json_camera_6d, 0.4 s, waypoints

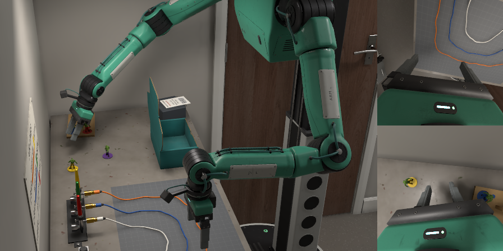R -451 34 2090, -43 87 22, -48 -43 76, 46. L 25 284 1475, 0 87 49, -28 -48 83, 110. Base. Camera 1966, 1 -87 -49
{"right": {"position": [-0.451, 0.034, 2.090], "rotation": [-0.761, -0.223, -0.609, -0.483, -0.431, 0.762], "gripper": 0.046}, "left": {"position": [0.025, 0.284, 1.475], "rotation": [-0.961, 0.133, -0.243, -0.277, -0.477, 0.834], "gripper": 0.110}, "base": [0.000, 0.000, 0.000]}

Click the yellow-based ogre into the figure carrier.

{"right": {"position": [-0.412, 0.103, 1.998], "rotation": [-0.874, -0.359, -0.328, -0.119, -0.496, 0.860], "gripper": 0.046}, "left": {"position": [0.025, 0.284, 1.475], "rotation": [-0.961, 0.132, -0.243, -0.277, -0.476, 0.834], "gripper": 0.110}, "base": [0.000, 0.000, 0.001]}
